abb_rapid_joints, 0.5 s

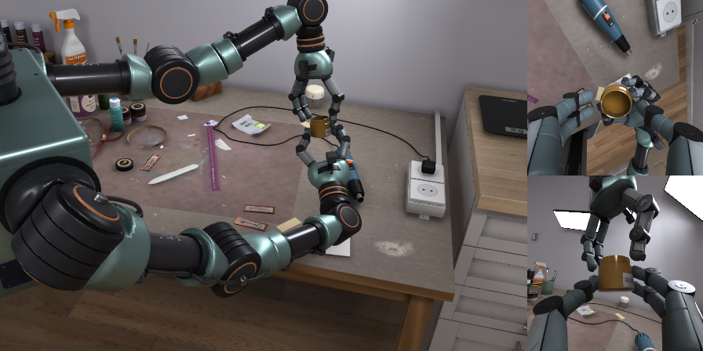R joints 44 -12 34 114 -64 -37, 700 86 977, 38 84 39, 87 -47 17, 36, tips 0 -27 145, 12 27 147, -12 26 147. L joints 77 -7 37 13 -109 122, 701 101 1012, 5 -26 -97, 34 -90 26, 55, tips 0 36 145, 12 -35 147, -12 -36 147. Torso joints 631. Camera -9 -773 1627, 45 69 -57, 85 -52 4
T_ROB_R: MoveAbsJ [44.3,-12.2,33.9,113.7,-64.3,-36.7], vmax, fine, tool0;
T_ROB_R: g_MoveTo 36.2;
T_ROB_R: Set_thumb [0.0,-26.8,145.2];
T_ROB_R: Set_index [11.5,26.6,146.5];
T_ROB_R: Set_middle [-11.5,26.3,146.6];
T_ROB_L: MoveAbsJ [77.3,-7.5,36.7,13.4,-108.7,122.4], vmax, fine, tool0;
T_ROB_L: g_MoveTo 54.7;
T_ROB_L: Set_thumb [0.0,36.4,145.3];
T_ROB_L: Set_index [11.5,-35.3,147.1];
T_ROB_L: Set_middle [-11.5,-35.6,146.7];
Set_torso [631.3];

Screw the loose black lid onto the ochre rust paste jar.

T_ROB_R: MoveAbsJ [44.2,-12.2,34.1,113.7,-64.3,-36.6], vmax, fine, tool0;
T_ROB_R: g_MoveTo 21.6;
T_ROB_R: Set_thumb [0.0,-2.5,136.3];
T_ROB_R: Set_index [11.5,6.7,140.6];
T_ROB_R: Set_middle [-11.5,6.9,140.7];
T_ROB_L: MoveAbsJ [68.7,3.1,52.9,22.5,-110.8,117.2], vmax, fine, tool0;
T_ROB_L: g_MoveTo 64.1;
T_ROB_L: Set_thumb [0.0,40.6,145.3];
T_ROB_L: Set_index [11.5,-40.4,147.0];
T_ROB_L: Set_middle [-11.5,-39.9,146.7];
